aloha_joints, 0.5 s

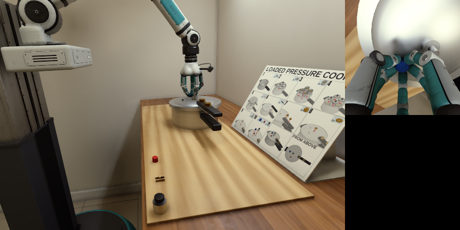R joints -10 49 92 0 39 -165, 631 106 140, 0 0 -100, -100 7 0, 20, tips 0 -18 147, 18 -6 146, 11 14 147, -10 15 147, -18 -5 146. Torso joints 862. Base. Camera 375 -828 328, 16 94 -30, 98 -18 -4
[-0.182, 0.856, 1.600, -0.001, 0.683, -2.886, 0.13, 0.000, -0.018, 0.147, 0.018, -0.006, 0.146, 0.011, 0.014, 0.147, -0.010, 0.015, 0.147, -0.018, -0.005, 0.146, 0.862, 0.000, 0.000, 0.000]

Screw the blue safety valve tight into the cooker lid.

[-0.183, 0.868, 1.590, -0.003, 0.683, -2.505, 0.04, 0.000, -0.008, 0.142, 0.006, -0.001, 0.140, 0.001, 0.003, 0.139, -0.002, 0.003, 0.139, -0.007, -0.003, 0.140, 0.862, 0.000, 0.000, 0.000]
